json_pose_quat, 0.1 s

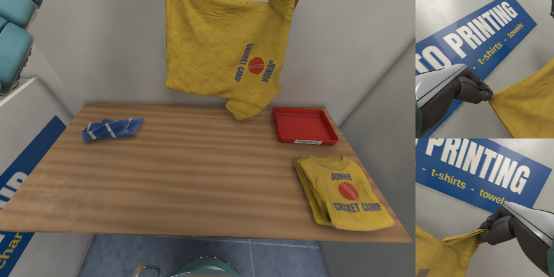R 699 -239 523, 53 33 -78, 85 -17 50, 0, tips 15 39 125, 22 49 125, 4 45 125. L 751 103 537, 51 -29 -81, -71 40 -58, 0, tips 14 -46 124, 22 -48 125, 4 -45 124. Base. Head 0 50. Camera 139 0 578, 64 0 -77, 0 -100 0
{"right": {"position": [0.699, -0.239, 0.523], "rotation": [0.063, 0.692, 0.642, 0.324], "gripper": 0.000, "thumb": [0.015, 0.039, 0.125], "index": [0.022, 0.049, 0.125], "middle": [0.004, 0.045, 0.125]}, "left": {"position": [0.751, 0.103, 0.537], "rotation": [0.154, -0.480, 0.822, -0.265], "gripper": 0.000, "thumb": [0.014, -0.046, 0.124], "index": [0.022, -0.048, 0.125], "middle": [0.004, -0.045, 0.124]}, "base": [0.000, 0.000, 0.000], "head": [0.000, 0.873]}

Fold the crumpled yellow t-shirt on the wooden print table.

{"right": {"position": [0.701, -0.246, 0.522], "rotation": [0.067, 0.698, 0.636, 0.323], "thumb": [0.020, 0.076, 0.104], "index": [0.018, 0.024, 0.111], "middle": [0.006, 0.035, 0.118]}, "left": {"position": [0.756, 0.096, 0.542], "rotation": [0.154, -0.476, 0.822, -0.272], "thumb": [0.020, -0.078, 0.106], "index": [0.018, -0.025, 0.112], "middle": [0.005, -0.037, 0.119]}}
